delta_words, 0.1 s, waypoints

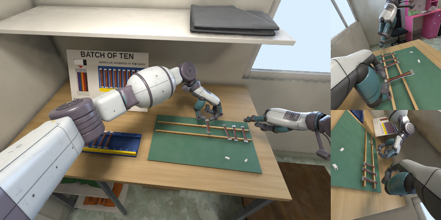R 429 538 426, 10 91 41, -80 -17 57, 0, tips 44 96 117, 40 136 150, 8 49 80. L 200 577 495, 3 94 -34, -100 4 3, 3, tips 24 -40 133, 27 -72 136, 9 -56 79. Base. Head 0 46. Camera 630, 0 72 70, 100 0 0

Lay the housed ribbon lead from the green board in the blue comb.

R up 1 tipaway 0t500501501i500500500m500500500 L left 89 up 19 near 7 tipright 1 close 3t501495498i501505498m500500500 B500500500 E501500
